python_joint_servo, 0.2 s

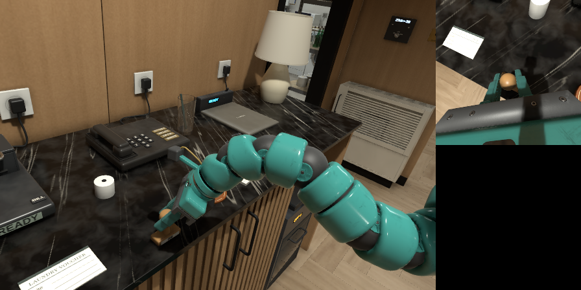R joints -17 8 -30 25 -46 -28 154, 612 205 55, 47 36 -80, 60 -80 0, 29. Torso joints 764. Camera 249 508 506, 55 -68 -48, -73 -67 12
arm.servo_j([-0.292, 0.136, -0.518, 0.435, -0.805, -0.497, 2.688])
arm.gripper.move(0.029)
torso.move(0.764)

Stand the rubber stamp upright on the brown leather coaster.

arm.servo_j([-0.318, 0.148, -0.517, 0.453, -0.826, -0.521, 2.670])
arm.gripper.move(0.021)
